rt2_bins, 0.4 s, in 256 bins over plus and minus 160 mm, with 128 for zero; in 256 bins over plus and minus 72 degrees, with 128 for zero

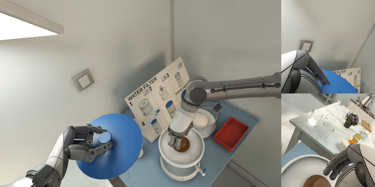R 613 -193 225, -1 -2 -100, -20 98 -2, 49, tips 13 18 134, 26 83 135, 7 83 135, -11 43 71. L 639 59 492, -7 -81 -59, -100 8 0, 14, tips 15 -29 133, 16 -72 135, 7 -49 68, -11 -46 60. Base. Camera 379 54 889, 61 -28 -74, -55 -83 -14

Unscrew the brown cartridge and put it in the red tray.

0 127 129 128 128 128 57 136 128 128 128 128 128 128 128 128 128 128 128 128 128 128 128 128 128 128 254 128 128 128 128 128 128 128 128 128 128 128 128 128 128 128
